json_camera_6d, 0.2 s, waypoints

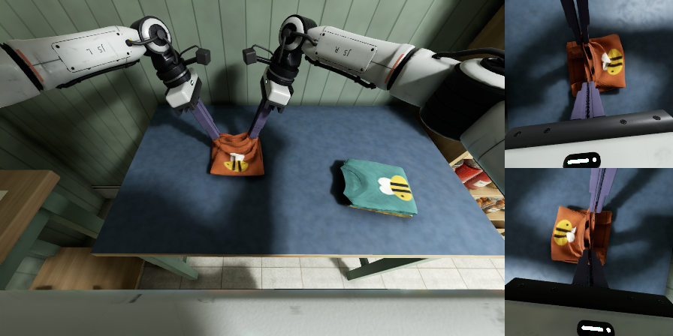R 4 -105 573, -35 63 69, -4 -75 66, 5. L -111 -101 570, 35 61 71, 4 75 -66, 3. Base. Head 0 54. Camera 479, 0 -58 -81
{"right": {"position": [0.004, -0.105, 0.573], "rotation": [-0.938, -0.200, -0.284, -0.040, -0.750, 0.661], "gripper": 0.005}, "left": {"position": [-0.111, -0.101, 0.570], "rotation": [0.936, -0.263, -0.235, 0.043, 0.747, -0.664], "gripper": 0.003}, "base": [0.000, 0.000, 0.000], "head": [-0.002, 0.950]}

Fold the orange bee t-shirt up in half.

{"right": {"position": [0.004, -0.105, 0.578], "rotation": [-0.938, -0.200, -0.284, -0.040, -0.750, 0.661], "gripper": 0.007}, "left": {"position": [-0.112, -0.101, 0.575], "rotation": [0.936, -0.265, -0.233, 0.043, 0.741, -0.670], "gripper": 0.000}, "base": [0.000, 0.000, 0.000], "head": [-0.001, 0.950]}
